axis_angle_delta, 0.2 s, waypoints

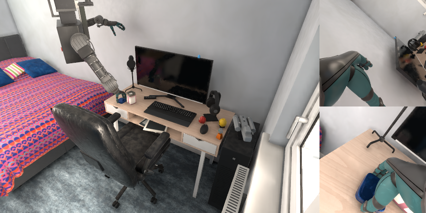R 312 5 16, -1 1 -100, 83 56 0, 75, tips 16 3 125, 21 94 126, 3 94 125, -12 93 121. L 440 320 605, 54 -13 -83, -64 57 -51, 96, tips 15 12 123, 21 -106 124, 4 -106 125, -13 -107 122. Base. Camera -10 -1678 1023, 35 76 -55, 91 -41 1

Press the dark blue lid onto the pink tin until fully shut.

right position: 0.0 0.0 0.3; gripper: 6.0; thumb: 0.1 3.8 -0.5; index: -0.1 -2.1 0.0; middle: 0.0 -1.1 -0.1; ring: 0.1 -0.7 0.0
left thumb: 0.0 0.0 0.0; index: 0.0 0.0 0.0; middle: 0.0 0.0 0.0
